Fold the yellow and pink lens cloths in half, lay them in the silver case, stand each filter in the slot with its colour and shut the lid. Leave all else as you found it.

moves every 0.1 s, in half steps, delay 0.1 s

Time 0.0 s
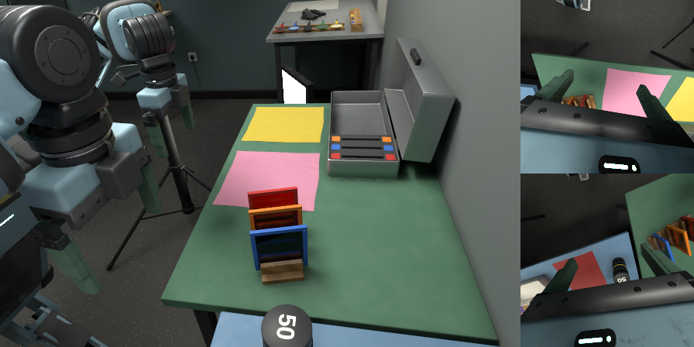C536 R457574317500600500531500595110e417536253 L448592408500600500529500596110e400546468

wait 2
L500502500500502500500
L502504501497506500500
L500506503494510500500
L502508501493512499500
L502512501492516501500
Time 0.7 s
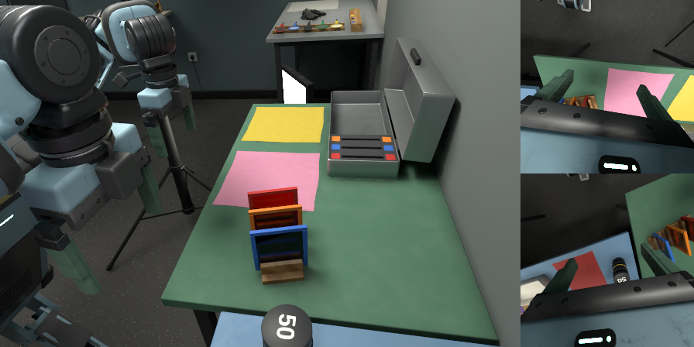C536 R457574317500600500531500595110e417536253 L449593409500600497534503594110e400550470

L503514500490520499500
L505516497490524499500e508540512
L504518493489528498500e515548510
L505520488487534499500e519554511
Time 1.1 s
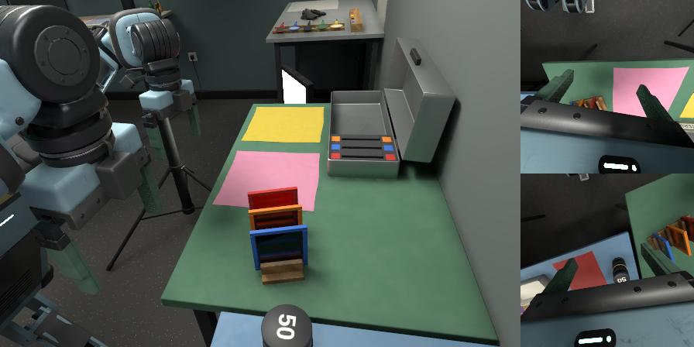C536 R457574317500600500531500595110e417536253 L449596408499599489549510587110e402559473

L506520484489538498500e527552505
L510520479488540495500e530550502
L510518474490542494500e535550499
L508516470491546495500e543542493
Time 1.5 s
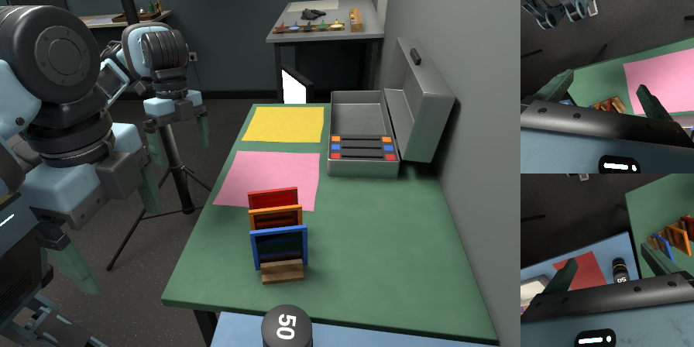C536 R457574317500600500531500595110e417536253 L451600404498598480572515567110e408570473

L509514465492548493500e546538493
L510512464494548492500e546530487
L510510464495550490500e549524484
Re498500499 L509508463498550490500e548518481
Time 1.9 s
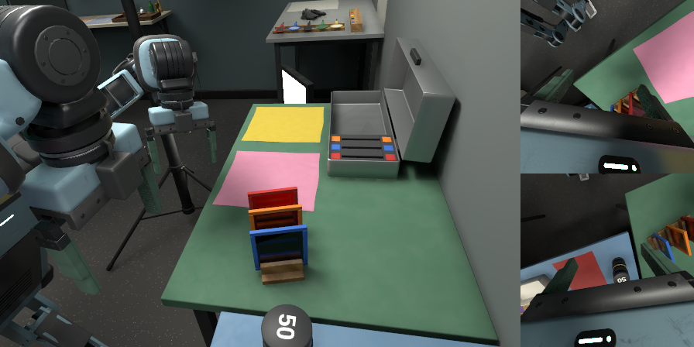C536 R457574317500600500531500595110e417536253 L453603396495597477592513536110e419577470

L507504464501548490500e550512480
Re500500500 L507502464502548489500e548502475
L506502468504542490500e542498479
L507498474504536490500e537494479
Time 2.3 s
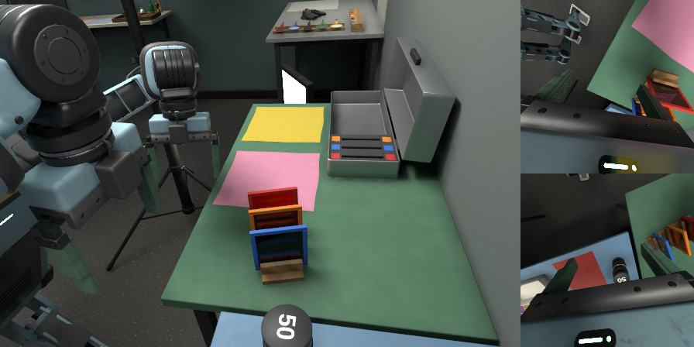C536 R457574317500600499531501595110e417536253 L455604388495598480600505497110e429578465

Re499498502 L504498477505534491500e530490481
L503498481505530491500e527490481
L503498484504524493500e522492487
L504500490504518495500e516492490
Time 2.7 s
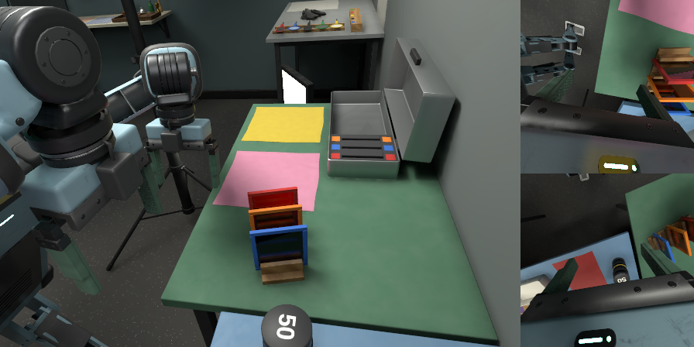C536 R457574317500600499531501595110e417535253 L456603384497599484597499476110e435576462

L502500494503512497500e511494494
L501500496501506498500
hold
hold
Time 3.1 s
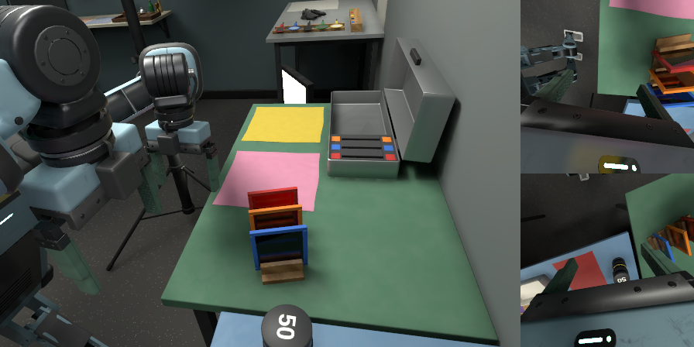C536 R457574317500600500531500595110e417535253 L456604383498599486595498469110e437575460

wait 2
B500502500
B500505500
B500507501
L500500503 B499509501
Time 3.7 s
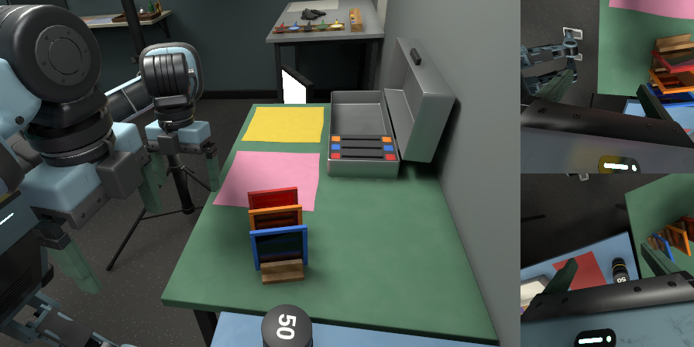C536 R458574318500600500531500595110e418535255 L456603384498599486595498469110e437575462

B499512501
B499514501
B500516502
B500518502
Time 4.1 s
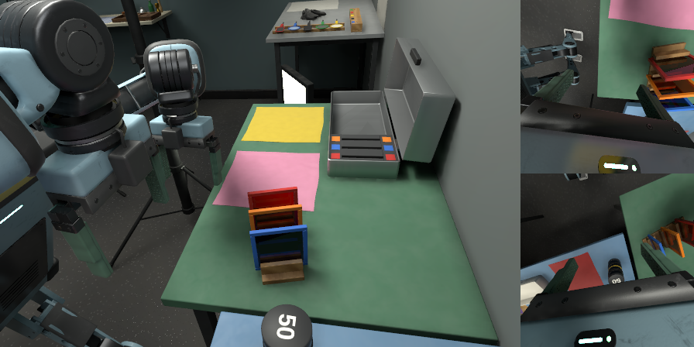C536 R459574324500600500530500595110e419535261 L458603391498599486595498469110e438575468

B499520502
B499522502
B499523503
B499525503
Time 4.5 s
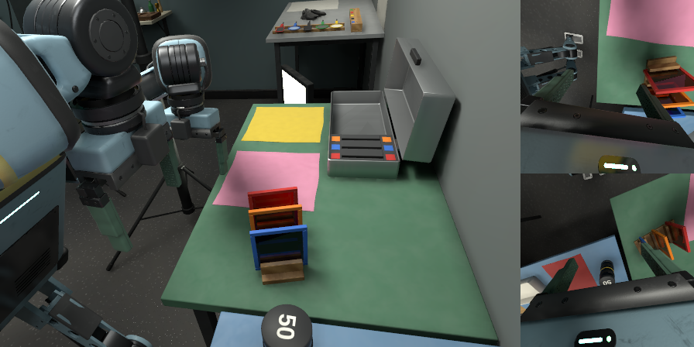C536 R461574333500600500530500596110e422535270 L459603399498599486595498470110e439575478

B499528503
B498530502
B498531503
B499531503
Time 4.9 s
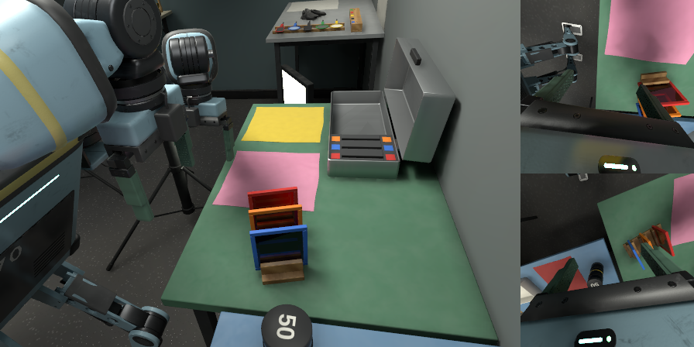C536 R465574346500600500529500596110e426535284 L462603412498599486596498471110e441575491

B499533503
B498534503
B498535504
B498537504
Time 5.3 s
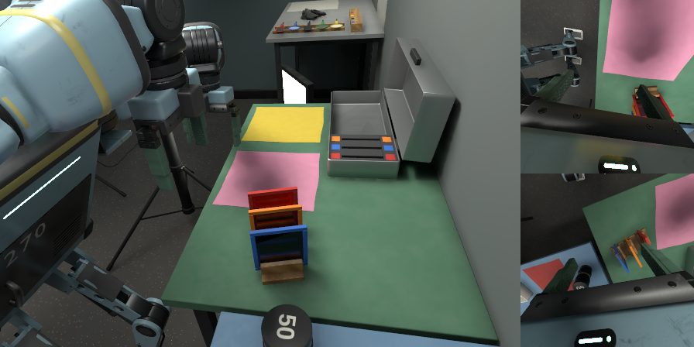C536 R469574363500600500528500596110e431535299 L466603430498599486596498472110e444575507

B499538504
B499538504
B498539504
B498539504
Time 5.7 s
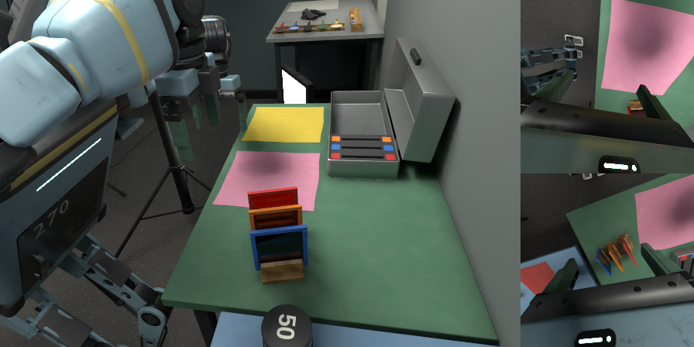C536 R473574379500600500527500596110e435535316 L469603445498599486596498473110e446575524

B498540504
B498540504
B498540504
B498540504
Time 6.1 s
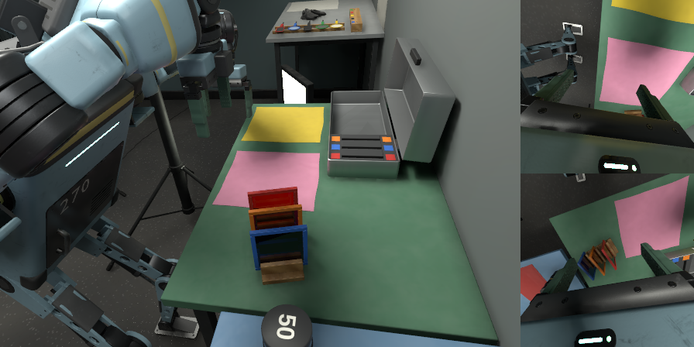C536 R476574397500600500525500597110e440535334 L471603463498599486597498474110e448575542

B498540504
B498540504
B499539504
B499538504
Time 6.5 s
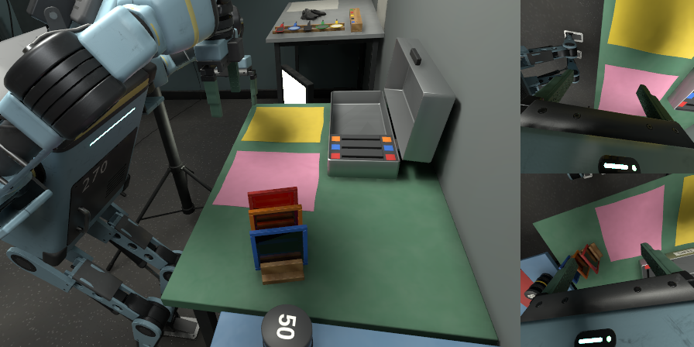C536 R480574416500600500524500597110e445535352 L474603482499599486597498475110e450575560

B498537503
B498537503
B498536504
B499535504
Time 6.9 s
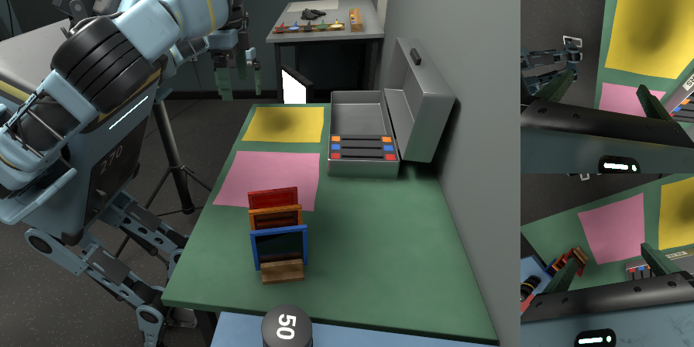C536 R483574433500600500523500597110e448535369 L477603499499599486597498476110e452575577

B499534503
B499532503
B498531503
B498529503
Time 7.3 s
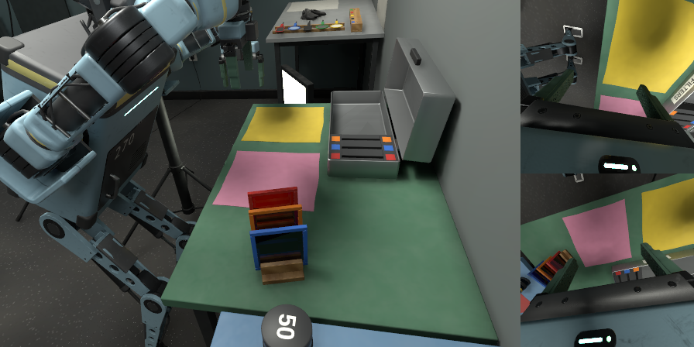C536 R486574449500600499522501598110e452535384 L479603515499599486597498477110e453575592

B499528503
B499526503
B499525502
B499523502
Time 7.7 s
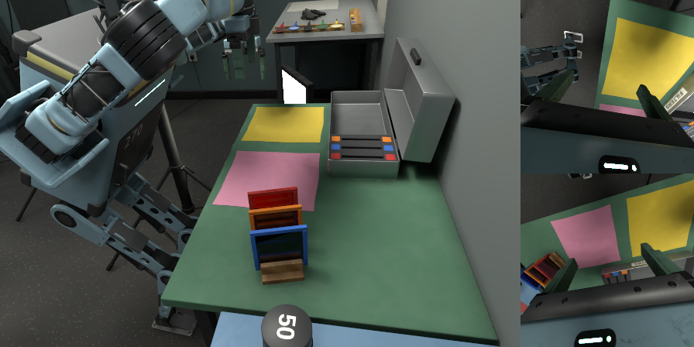C536 R488574462500600499521501598110e455535396 L481604528499599486598498478110e454575604

B499521502
B499518502
B499516502
B499514502
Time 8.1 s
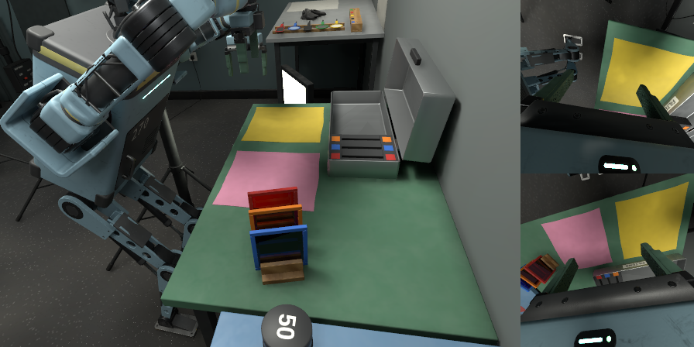C536 R490574471500600499521501598110e456535405 L482603537499599486598498479110e454575613

B500512501
B500510501
B500508501
B500506500
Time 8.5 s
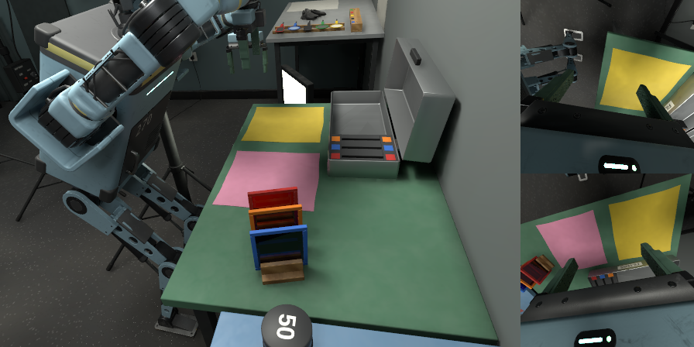C536 R491574477500600499520501598110e457535410 L482603542499599486598498479110e455575618

hold
hold
hold
R496510502500508500460 L501504498500500500460
